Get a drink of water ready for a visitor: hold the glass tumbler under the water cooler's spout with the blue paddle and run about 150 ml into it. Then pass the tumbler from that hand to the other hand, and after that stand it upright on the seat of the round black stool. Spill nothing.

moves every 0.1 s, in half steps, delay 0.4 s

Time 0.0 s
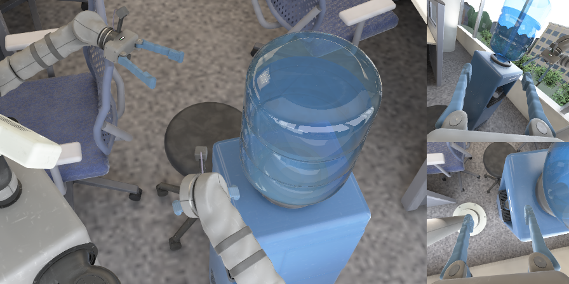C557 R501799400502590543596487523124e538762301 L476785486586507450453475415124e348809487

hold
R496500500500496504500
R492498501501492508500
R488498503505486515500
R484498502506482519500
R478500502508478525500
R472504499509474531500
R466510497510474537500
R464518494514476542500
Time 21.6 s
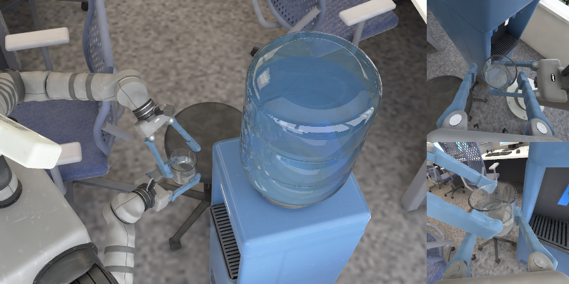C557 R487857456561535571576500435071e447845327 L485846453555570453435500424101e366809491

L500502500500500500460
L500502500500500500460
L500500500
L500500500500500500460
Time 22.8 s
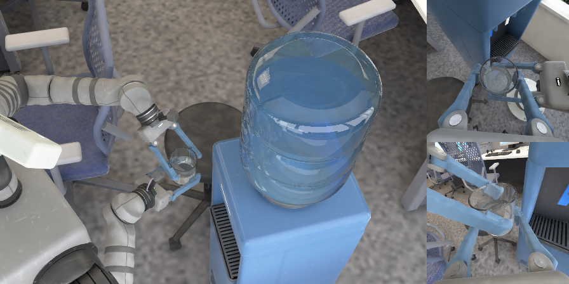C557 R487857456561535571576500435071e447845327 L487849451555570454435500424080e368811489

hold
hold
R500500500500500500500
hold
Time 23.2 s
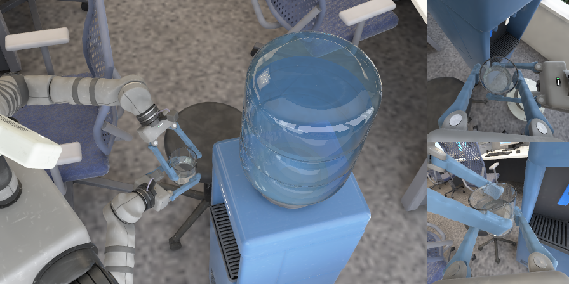C557 R487857456561535571576500435071e447845327 L487849451555570454435500424080e368811489

hold
R493502491
R482500478
R470500461
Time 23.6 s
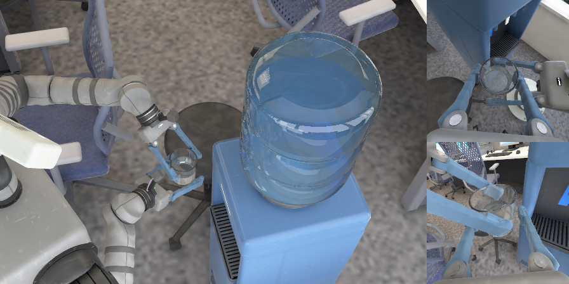C557 R487857456561534572576500435098e447845327 L487849451555570454435500424080e368811489

R459500444
R461500430 L501504506500498500500
R472500419 L506514517500492500500
R486500418 L511526527500488500500
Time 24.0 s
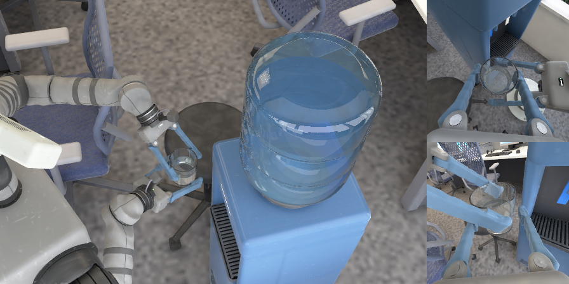C557 R485858455561535572576500435098e447845326 L487849451555570454435500424080e368811489

R499500428 L516536538500484500500
R505500446 L525550553500478500500
R507500467 L535564570500470500500
L546576583500464500500
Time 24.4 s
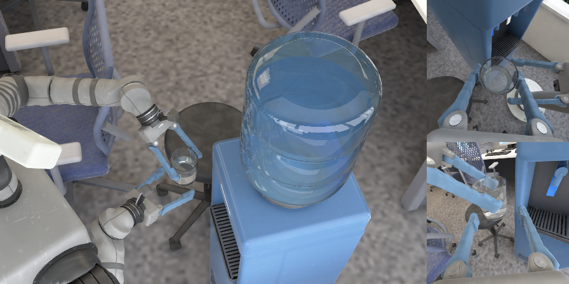C557 R480858444561535572576500435098e443845316 L488850453556570455437500423080e368812489

L553582594500458500500
L558584598502456500500
L560582601502454500500
L562580603502454500500
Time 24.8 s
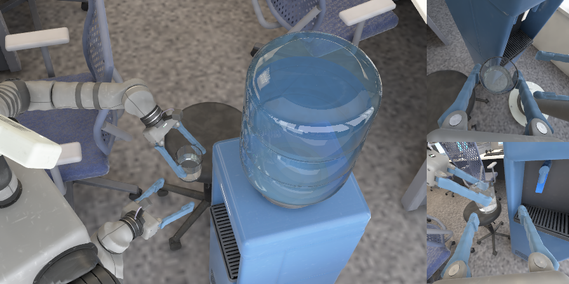C557 R480858435560535572576500435098e444843306 L492858461561569461446500416080e368814487

L562578605502452500500
L559578608502452500500e565534454
L557578610502454500500
L551578610500456500500
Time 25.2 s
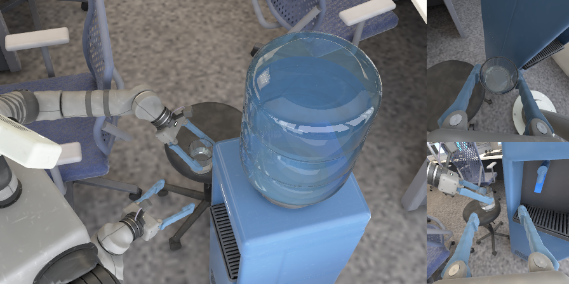C557 R480858435561534572576500435098e444843305 L501871476568569476467500406080e373820482

L543576611500458500500
L534570604500462500500
L525560593502468500500
L516550576502474500500
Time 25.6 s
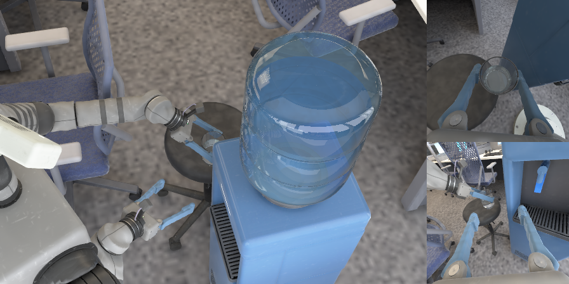C557 R480858435561534572576500435098e444843305 L510884493572570493491500400080e383825476

L510536557502480500500
L506528545502486500500
L502522538502488500500
L501518530
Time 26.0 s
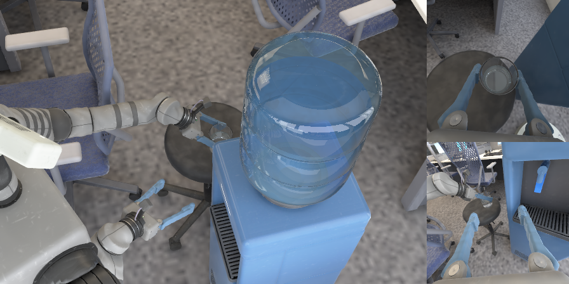C557 R480858435561534571576500435098e444843305 L516895509572569507510499401080e395826471

hold
hold
L500500504500498502500
hold
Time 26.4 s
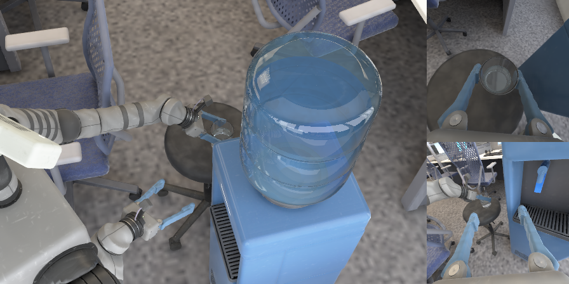C557 R480858435561534572576500435098e444843305 L517900516571569513518500402080e402825469

hold
hold
hold
L500500500
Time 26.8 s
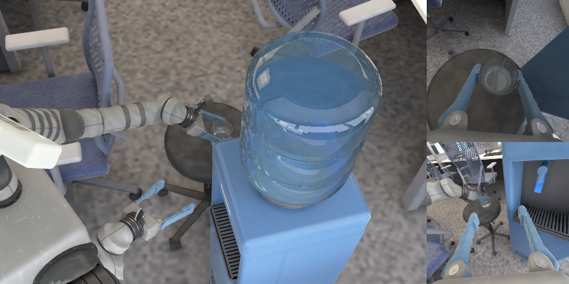C557 R481858435561534572576500435098e444843305 L517901518570570514520500402080e404824469

L500504500
L500508500
L500510500
L500510500
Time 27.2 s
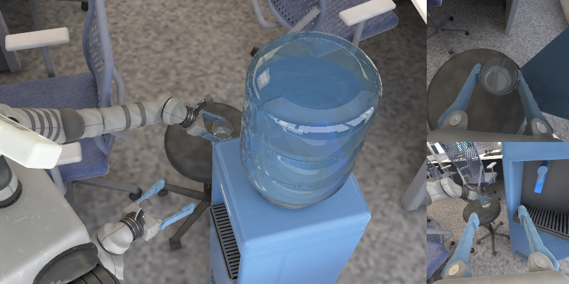C557 R481858435561534572576500435098e444843305 L517901518570570514520500402080e404824469

L500510500
L498512500
L498516500
L498500500
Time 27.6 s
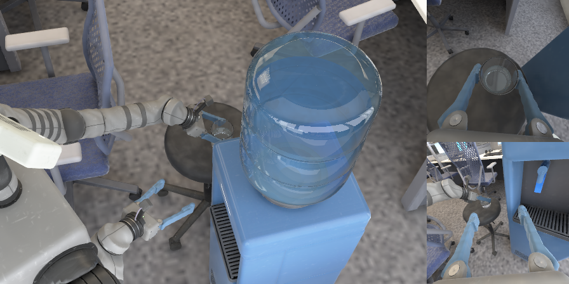C557 R481858435561534572576500435098e444843305 L517903518570570514520500402080e405824469

hold
hold
hold
hold
